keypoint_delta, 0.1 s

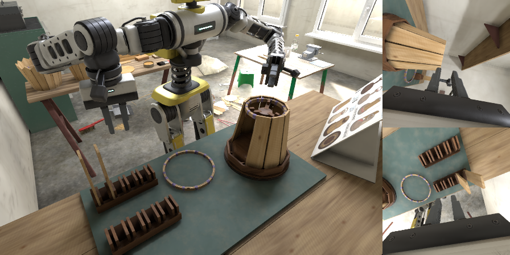R -180 319 441, 0 100 0, -92 0 -39, 24. L 278 334 731, -35 0 -94, 0 -100 0, 26. Base. Camera 568, -1 59 81, 100 1 0

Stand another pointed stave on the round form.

R457507478497500505503500494 L500501500 B500500500
